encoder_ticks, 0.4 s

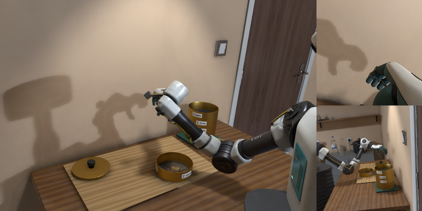R joints 37 27 100 -24 -93 44, 533 -511 216, 21 -37 -90, 44 -79 43, 47, tips 15 16 124, 21 78 125, 4 78 125, -13 78 122, -27 80 110. Torso joints 278. Base. Camera 311 573 654, 18 -92 -36, -97 -22 6
2474,2356,3189,1773,994,2547,47,15,16,124,21,78,125,4,78,125,-13,78,122,-27,80,110,278,0,0,2048

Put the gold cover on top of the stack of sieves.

2455,2295,3201,1809,1100,2408,50,15,14,124,21,80,125,4,80,125,-13,80,122,-27,82,110,277,0,0,2048
